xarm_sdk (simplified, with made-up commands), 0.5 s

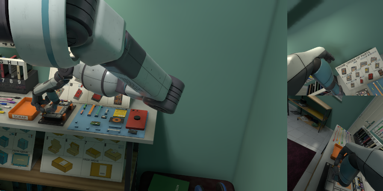R 559 28 40, 1 -1 -100, 20 98 -1, 0, tips 24 46 134, 28 69 136, 9 55 81. L 727 -3 508, 0 0 -100, -100 0 0, 119, tips 22 14 152, 30 -130 154, 6 -130 154. Camera -634 -375 707, 91 -1 -42, 2 -100 7
right.set_servo_cartesian([558.6, 28.2, 39.6, -179.5, 0.5, 168.4])
right.set_gripper_position(0)
right.move_thumb(24.3, 46.4, 134.0)
right.move_index(27.7, 68.8, 136.1)
right.move_middle(8.9, 55.1, 80.6)
left.set_servo_cartesian([726.9, -3.2, 508.1, 179.7, -0.2, -90.1])
left.set_gripper_position(850)
left.move_thumb(21.5, 13.5, 151.9)
left.move_index(29.9, -129.7, 153.6)
left.move_middle(5.8, -130.2, 154.5)

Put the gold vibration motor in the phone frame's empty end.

right.set_servo_cartesian([558.6, 30.8, 35.9, -179.8, 0.7, 169.5])
right.set_gripper_position(1)
right.move_thumb(25.0, 51.5, 131.8)
right.move_index(28.4, 64.1, 133.8)
right.move_middle(8.9, 55.1, 80.5)
left.set_servo_cartesian([726.0, -4.1, 508.7, 179.8, -0.3, -90.1])
